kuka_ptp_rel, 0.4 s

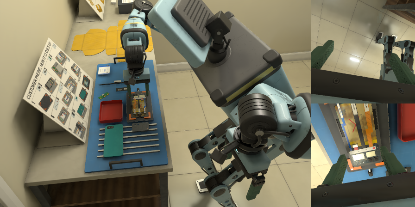R joints 150 46 -107 126 -75 82 -4, 416 -184 878, 0 -1 -100, 98 -18 0, 66. L joints 70 125 -5 122 134 -101 24, 279 425 1067, 0 0 -100, 0 -100 0, 110. Torso joints 288. Base. Camera 557 737 1662, -17 -72 -68, -96 27 -4

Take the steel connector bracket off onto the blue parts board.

R: PTP_REL {A1 -0.38, A2 -0.34, A3 -0.06, A4 0.15, A5 -0.38, A6 -0.31, A7 0.49}
